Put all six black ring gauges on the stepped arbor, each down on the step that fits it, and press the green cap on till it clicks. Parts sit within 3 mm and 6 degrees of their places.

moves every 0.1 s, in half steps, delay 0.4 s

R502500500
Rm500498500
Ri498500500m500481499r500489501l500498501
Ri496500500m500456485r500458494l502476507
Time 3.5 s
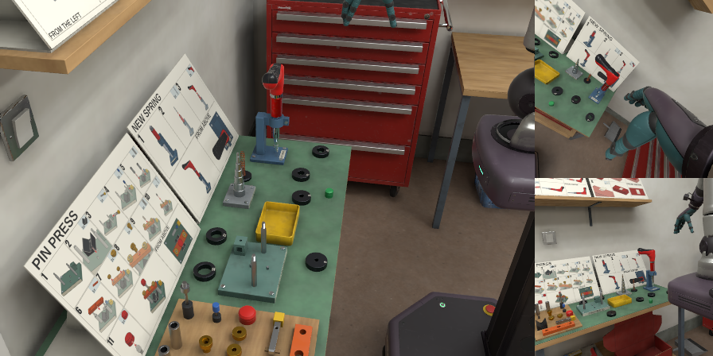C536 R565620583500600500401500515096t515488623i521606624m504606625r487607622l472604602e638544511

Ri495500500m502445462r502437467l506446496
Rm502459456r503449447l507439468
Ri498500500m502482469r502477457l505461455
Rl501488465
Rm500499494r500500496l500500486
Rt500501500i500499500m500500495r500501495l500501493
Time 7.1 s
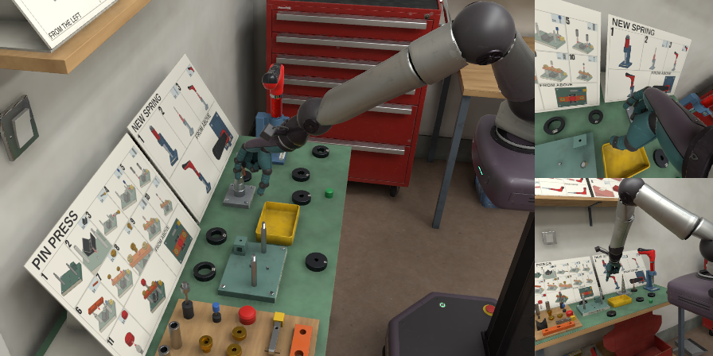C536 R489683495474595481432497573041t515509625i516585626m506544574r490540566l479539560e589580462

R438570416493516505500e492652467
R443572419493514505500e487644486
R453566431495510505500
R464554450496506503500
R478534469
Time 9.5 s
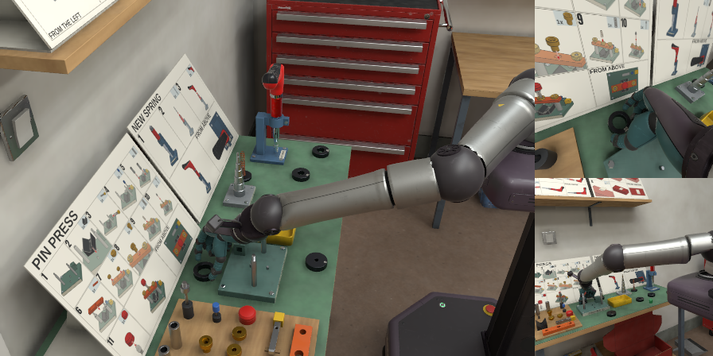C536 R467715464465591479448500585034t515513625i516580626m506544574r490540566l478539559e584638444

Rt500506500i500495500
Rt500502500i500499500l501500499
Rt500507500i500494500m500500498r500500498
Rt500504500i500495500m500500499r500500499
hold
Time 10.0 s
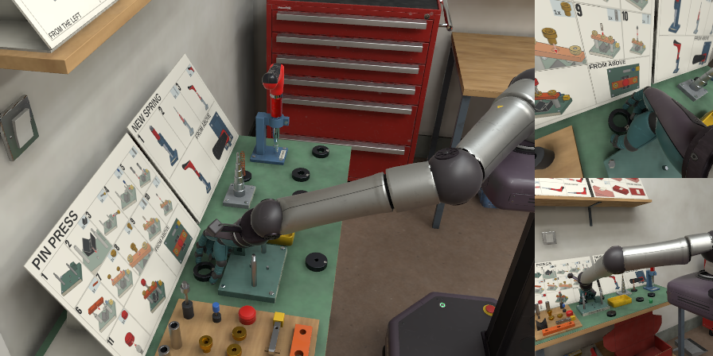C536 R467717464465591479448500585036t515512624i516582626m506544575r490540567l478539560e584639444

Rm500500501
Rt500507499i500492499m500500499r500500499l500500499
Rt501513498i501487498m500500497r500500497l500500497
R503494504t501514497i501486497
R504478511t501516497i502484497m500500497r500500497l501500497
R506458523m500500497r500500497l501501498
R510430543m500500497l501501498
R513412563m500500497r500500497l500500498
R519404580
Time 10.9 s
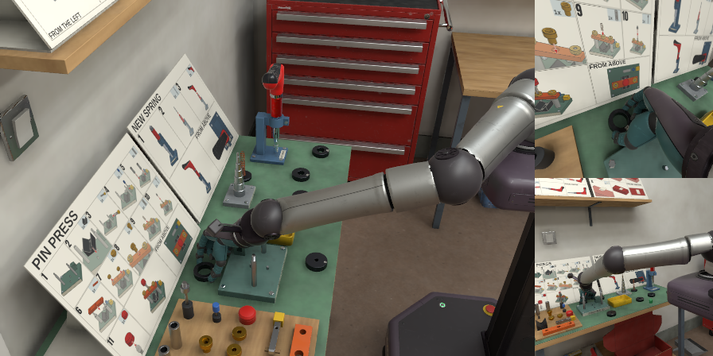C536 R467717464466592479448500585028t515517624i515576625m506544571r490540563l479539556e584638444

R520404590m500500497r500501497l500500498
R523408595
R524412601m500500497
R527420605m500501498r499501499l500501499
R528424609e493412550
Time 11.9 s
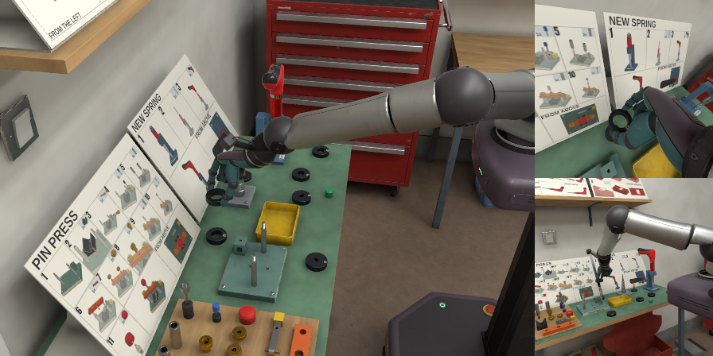C536 R473685495465591479448500585028t515517624i516576625m506544563r490541557l479541552e582602453

R533492614
R526514587
R519526558
R511522526
R506512513500502502500
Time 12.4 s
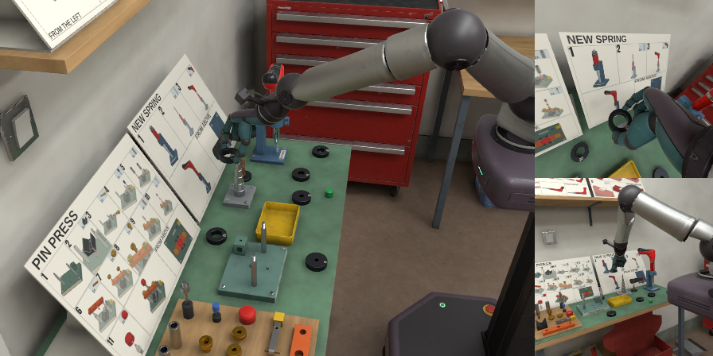C536 R480674520465591479448500585028t515517624i516576625m506545563r490542556l478542551e581584470

hold
hold
R502498502500500500500
R502502502
R502520500
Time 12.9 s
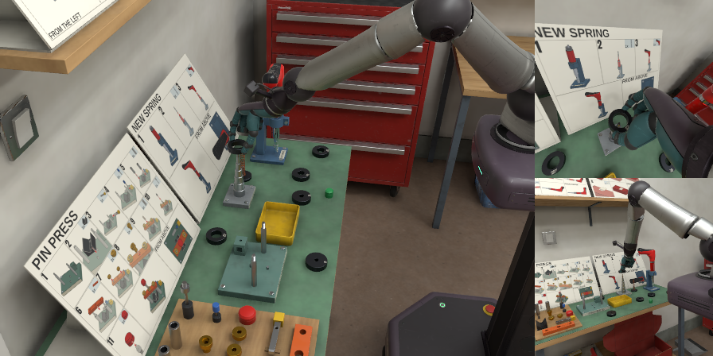C536 R483678533465591479448500585028t515517624i516576625m506545563r490542556l478542551e578579484

R500544500
R500574502
R501592504
R502598502
R502590502
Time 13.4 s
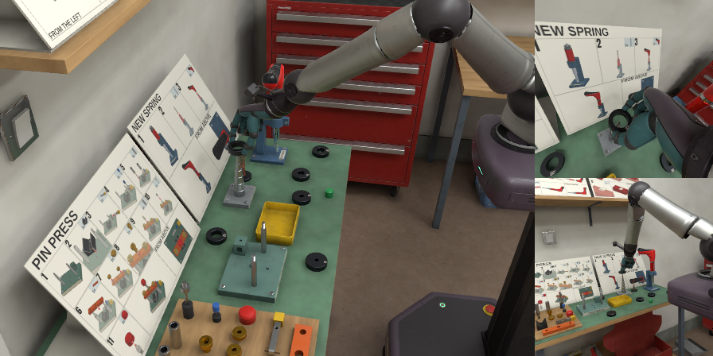C536 R483680532465591479448500586028t515517624i516576625m506545563r490542556l478542551e578579484

R502574500
R504560501
R504544501
R502534502
R502528502
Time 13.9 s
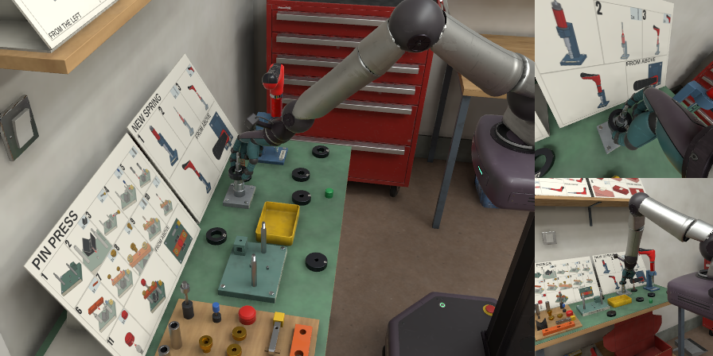C536 R483701533465591479448500586028t515517624i516576625m506545563r490542556l478542551e569589493

R502526502
R502526502
R502526500
R502516500
Rt503516497i501485497r500501500
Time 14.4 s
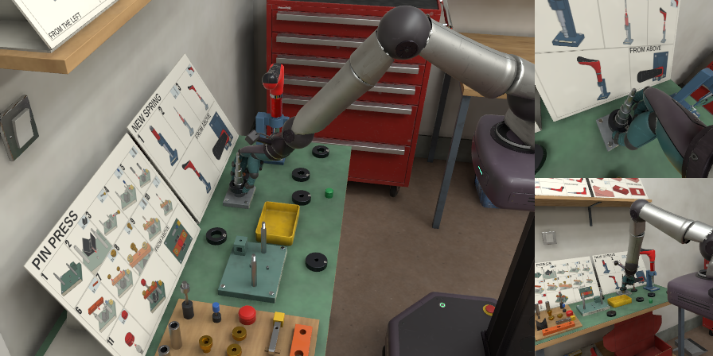C536 R483710533465591479448499586028t515518624i516576625m506545563r490542556l478542551e566594497

hold
hold
Rt501508499i501492499
Rt499500500i501500500r500499500
R502498502t499497500i501502500
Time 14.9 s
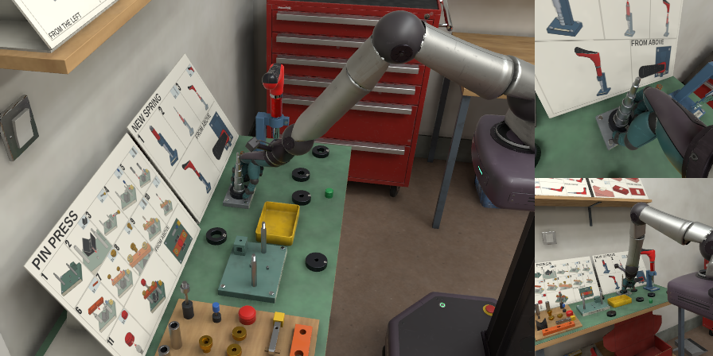C536 R483713533465591479448499586028t515518624i515577625m506545563r490543556l478542551e564596498

Rt499495500i500503500
Rt500495500i500504500
Ri500503500
Rm500499504r500500503l500499503
Rm500500506r500499504
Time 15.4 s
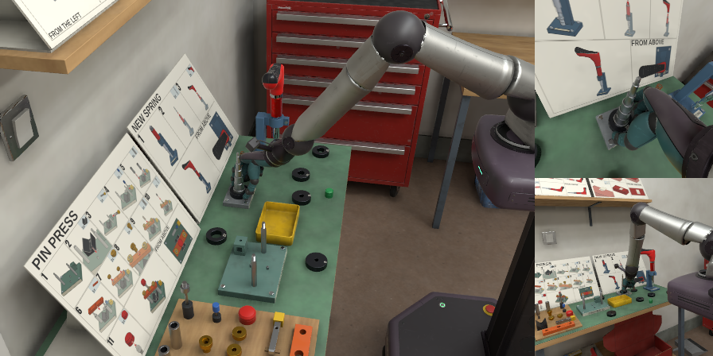C536 R483713533465591479448500586032t515515624i516580625m506545563r490542556l478542551e564596498

R508490501t500496500i499503500m500500506r500497505l501498506
R520474496500502500500m500500506r500499506l500499504
R537452489500506500500m500499505l500500503
R555430480500510500500r500501503l500500502
R565416468500514500500m500500502r500500502l501499502
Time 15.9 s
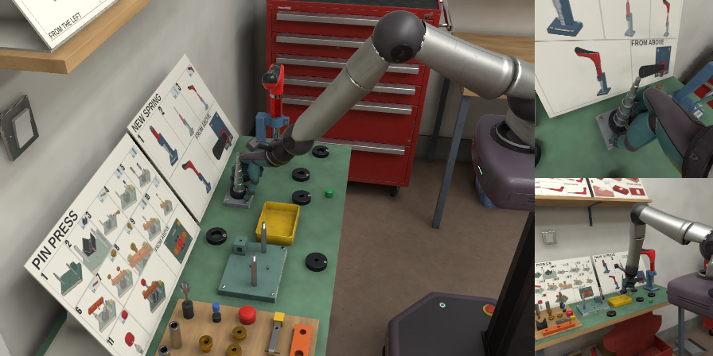C536 R483713533465591479448500586037t515512624i516582625m506544568r490541559l478540553e564596498

R571410457500516500500l501499502
R563418442500516498500
R546428431498516498500
R522444419500516500500e583580296
R492464412500516502500e573620318
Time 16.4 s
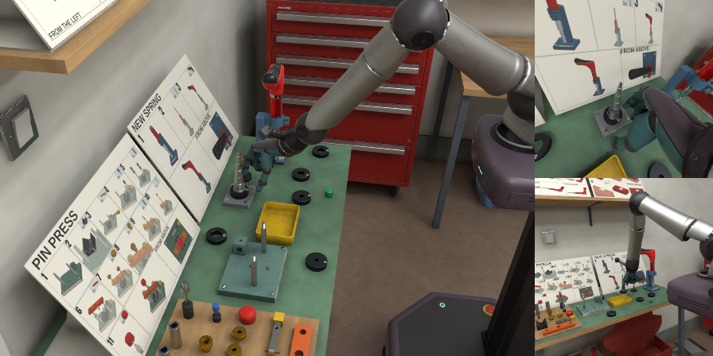C536 R494699528463591482455499589042t515508624i515585625m506544574r490540566l479539559e574584485

R465490409500516500500e553650354
R438516414500518500500e528666397
R421538421500518500500e502664443
R413554432500518500500
R410564443500516500500
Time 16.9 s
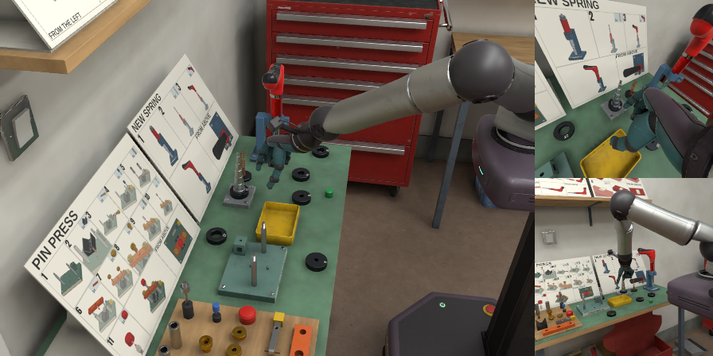C536 R498689513462591486465500594042t515508624i515585625m506544574r490540566l479539559e588592452

R415570454500512500500
R427572466500508502500
R449564479
R470548489498502502500
R487526494
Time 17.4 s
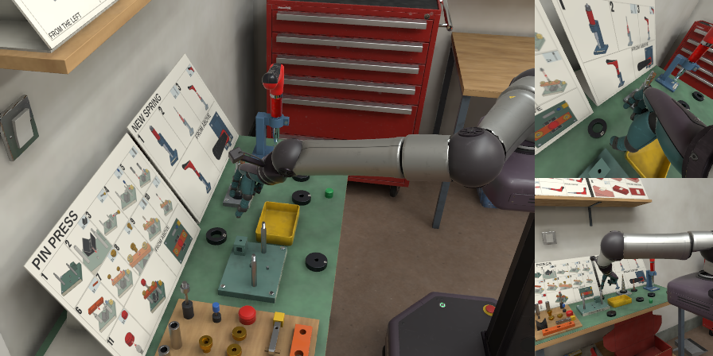C536 R480698497461592491477500597042t515508624i515585625m506544574r490540566l479539559e588626440

hold
hold
R502498502500500500500
hold
hold
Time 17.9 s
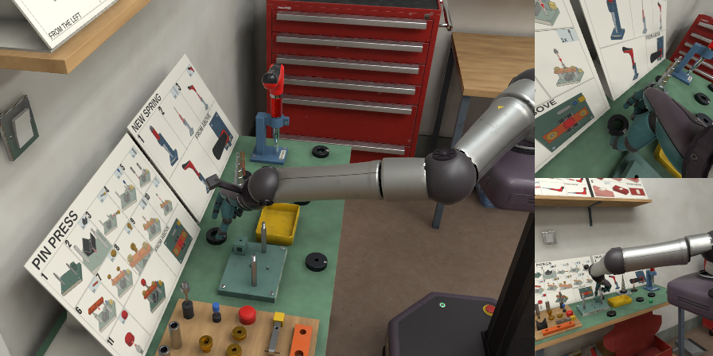C536 R471710493460591492480500598042t515508624i515585625m506544574r490540566l479539559e582640446

R500508502t500502500i500498500
R500520502t500507500i500493500m500500499r500500499l500500499
R501526504t500503500i500497500m500500501r499500500l500501500
R503526504t501508500i501492500m500500499r500500499l500501499
R502522502t500499500i500502500m500500501r500500501l500500501
R502518500
R502512502
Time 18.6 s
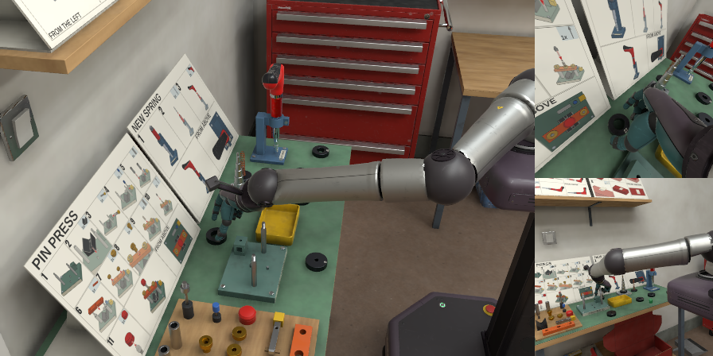C536 R471712493460591492480500598036t515512624i515581625m506544574r490540565l479539559e581642447

hold
hold
Rt500505500i500494500
Ri500490500
Rt500505500i500495500
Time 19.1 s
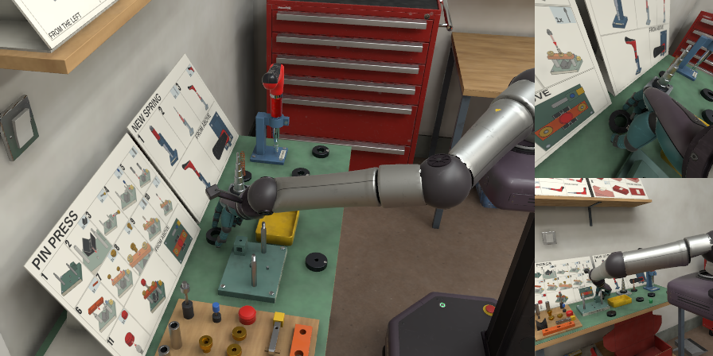C536 R471716493460591492480500598036t515512624i515582625m506544575r490540566l479539560e581644448

Rt500499500i501500500
Rt500505499i501495499m500500499r500500499l500500499
Rt501511499i501489498m500500497r500500497l501500498
R502494502t501515498i501485497l501500497
R503476508i501486498m500500497r500500497e500494498
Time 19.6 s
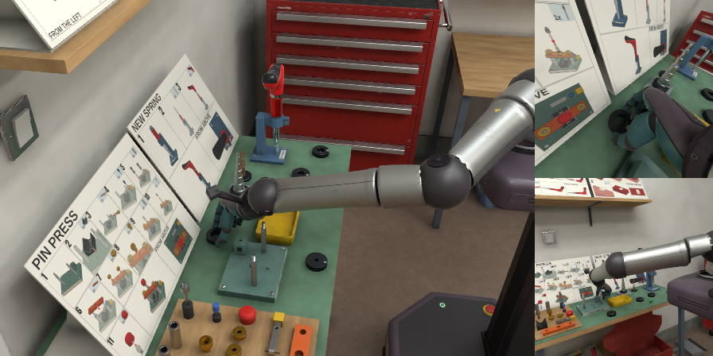C536 R471717493460591492480500598031t515515624i515577626m506544575r490540566l479539560e581645448

R505452515t501515498i502485498m500500497r500500497l501500497
R508422531500498500500m500500497r500500497
R510400545500496500500m500500497r500500497l500500498
R515386558500494500500m500500497r500500497l500500498
R516384568500494500500e497408505
R520386576500494500500m500500497r500501497l500501498
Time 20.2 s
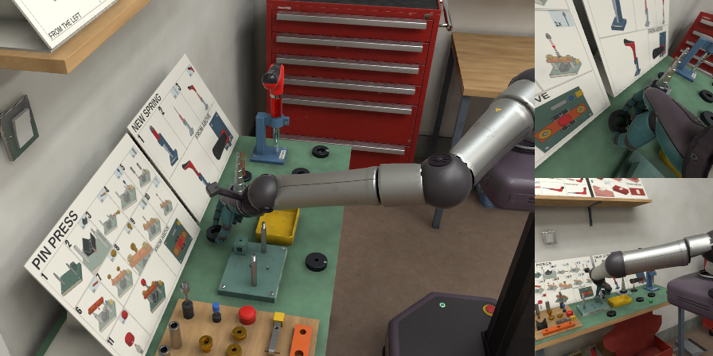C536 R471714494460591492480500598029t515516624i515576625m506544571r490540562l479539556e581643447

R523390581500494500500
R528400588500494500500m500500497
R532412596
R537440601500496500500m500501498r499501499l500501499e491424540
R537468595
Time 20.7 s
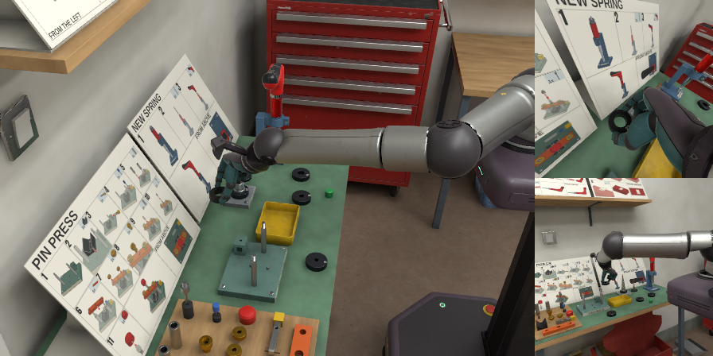C536 R473691506461591491476500597029t515516624i516575625m506544566r491540558l479539553e581624447

R534502575500498500500
R526520552t502515498r500502499l500501499
R515522528
hold
hold
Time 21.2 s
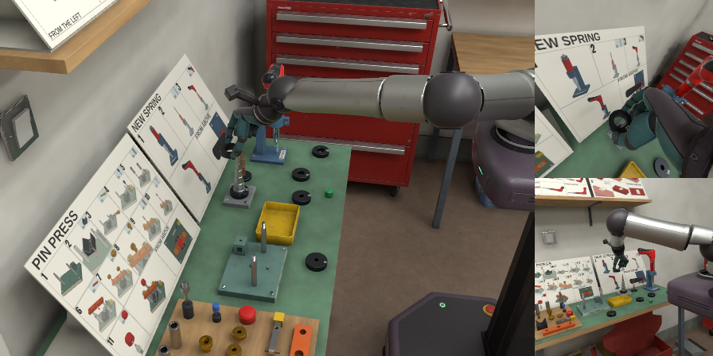C536 R481675528461592489473500596029t515516624i516575625m506545563r490541556l478541551e578603457

hold
R503516504
R503538506
R503568506
R503584504
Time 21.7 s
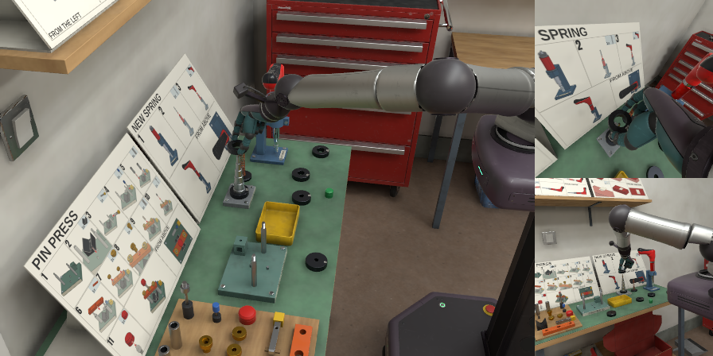C536 R483678532461592489472500596029t516516624i516575625m506545563r490543556l478542550e577602459

R504584501
R504574499e483542505
R502558502e487536504
R502546502e489532504
R503536504e491522506
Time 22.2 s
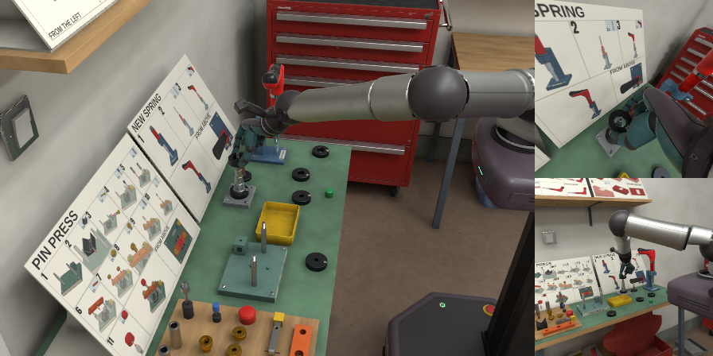C536 R483690533461592489472500596029t516516624i516575625m506545563r490543556l478542550e575607460

R502528502e493516505
R502526502e494516503
R502524502e494518503
R502522502e494518503
R502520502e494516503
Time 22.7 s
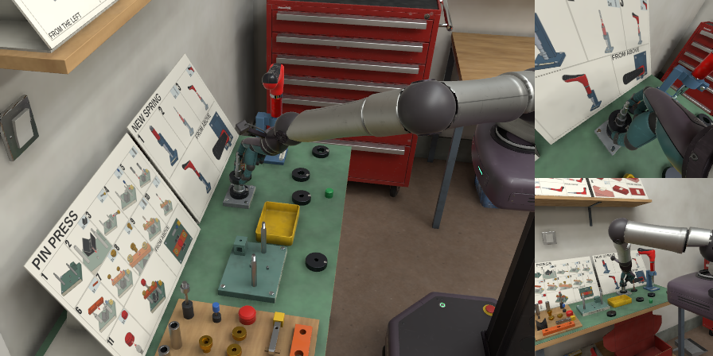C536 R483703533461592489472500596029t516516624i516575625m506545563r490543556l478542550e571614461

R502514502e498510500
Re498508500
hold
hold
Rt501511498i500489498
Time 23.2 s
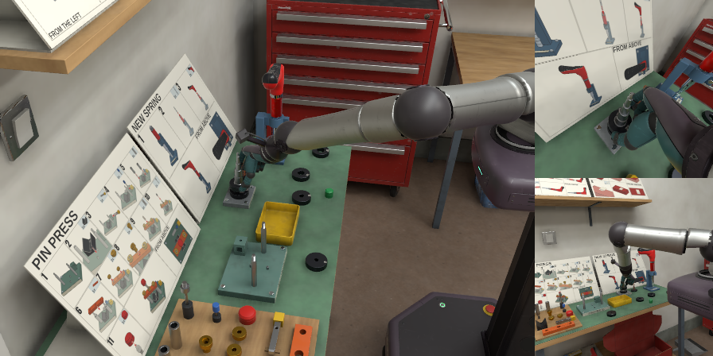C536 R483708533461592489472500596029t516516624i516575625m506545563r490543556l478542550e570617462

Rt500504500i500496500
Rt500499500i500501500
Rt500497500i501503500
Rt500495500i501505500
R502500502i500506500m500499505r500498504l500498504
Rt499498500i499504500m500499506l500499503
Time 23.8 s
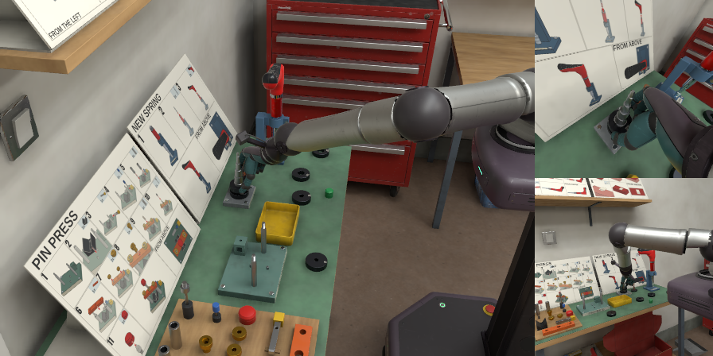C536 R483708533461592489472500596030t516515624i515576626m506545563r490543556l478542550e570618462

Rm500500506r500498507l501498506
R505498503t500498500i500503500m500500506l501499502
R520490509m500500505r500500504l500500502
R538482518500498502500t500498500i500502500m500500504r500500502l500500502
R565476531m500500502r500500502
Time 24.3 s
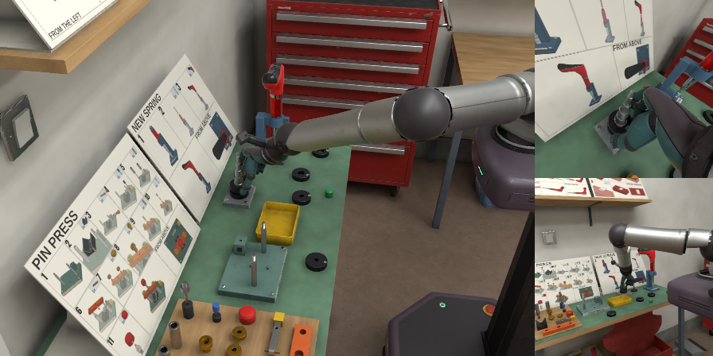C536 R483708533461592489472500596038t515511624i515583626m506544568r490541559l478540554e570618462

R585476544498498502500r500500502
R601478555498498500500l500500502e505326684
R606474560498496502500e520344712
R605476562499494504500l501500501
R601478565499492504500
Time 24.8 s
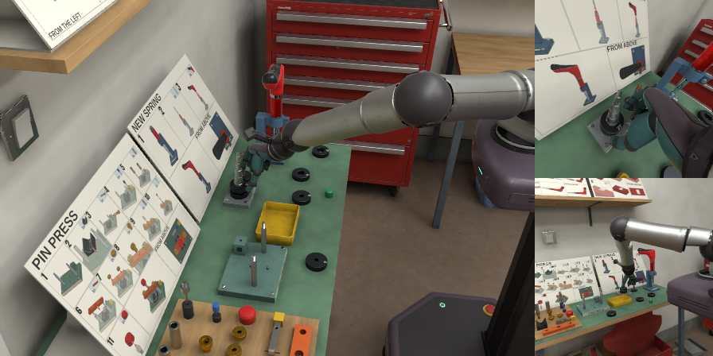C536 R490706536460591489472499596041t515509625i515585626m506544574r490540565l478539558e570601471

R596484572497492505500
R594488581497492505500
R591494587497494505500
R588500592499494504500
R582506595499496504500
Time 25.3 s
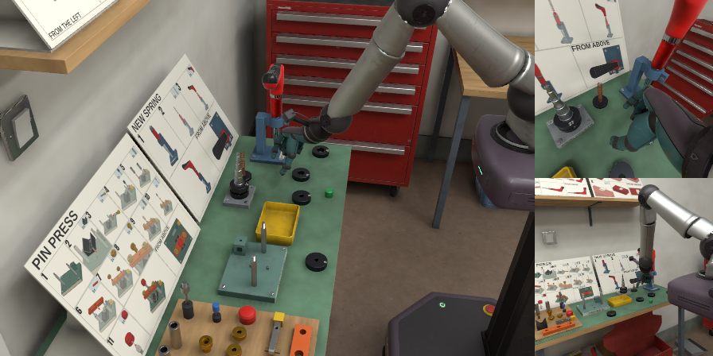C536 R510701548459590487469499595041t515508624i515585626m506544574r490541566l479539559e575578506

R577512598498496502500
R568524597498496502500
R557534593498496502500
R541542572
R525542546
